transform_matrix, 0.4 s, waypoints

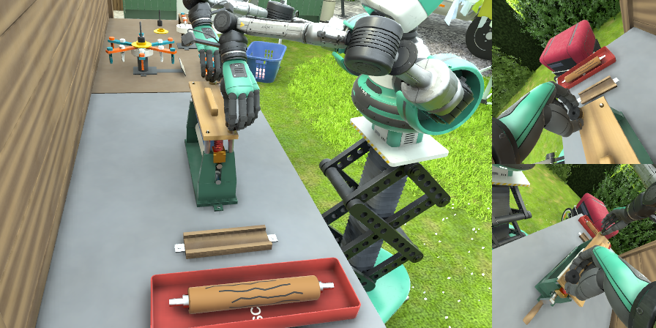R 557 -148 241, 1 0 -100, -30 95 0, 27, tips 15 26 125, 21 68 125, 4 68 125, -13 65 122, -28 67 109. L 561 154 241, 1 0 -100, 10 -99 0, 27, tips 15 -26 125, 21 -67 126, 4 -69 125, -13 -65 122, -28 -69 110. Base. Camera 741 957 664, -23 -80 -55, -97 22 8
right matrix: -0.954 -0.299 0.006 0.557 -0.299 0.954 0.000 -0.148 -0.005 -0.002 -1.000 0.241; gripper: 0.027; thumb: 0.015 0.026 0.125; index: 0.021 0.068 0.125; middle: 0.004 0.068 0.125; ring: -0.013 0.065 0.122; little: -0.028 0.067 0.109
left matrix: 0.995 0.102 0.006 0.561 0.102 -0.995 -0.001 0.154 0.006 0.001 -1.000 0.241; gripper: 0.027; thumb: 0.015 -0.026 0.125; index: 0.021 -0.067 0.126; middle: 0.004 -0.069 0.125; ring: -0.013 -0.065 0.122; little: -0.028 -0.069 0.110
base: 0.000 0.000 0.000

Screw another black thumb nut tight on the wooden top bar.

right matrix: -0.899 0.438 0.002 0.555 0.438 0.899 -0.003 -0.146 -0.003 -0.002 -1.000 0.240; gripper: 0.009; thumb: 0.017 0.041 0.120; index: 0.020 0.061 0.124; middle: 0.004 0.065 0.124; ring: -0.013 0.063 0.122; little: -0.028 0.065 0.109
left matrix: 0.796 -0.606 0.001 0.560 -0.606 -0.796 -0.003 0.152 0.003 0.002 -1.000 0.241; gripper: 0.008; thumb: 0.016 -0.040 0.121; index: 0.020 -0.059 0.124; middle: 0.004 -0.065 0.124; ring: -0.013 -0.062 0.122; little: -0.028 -0.064 0.110
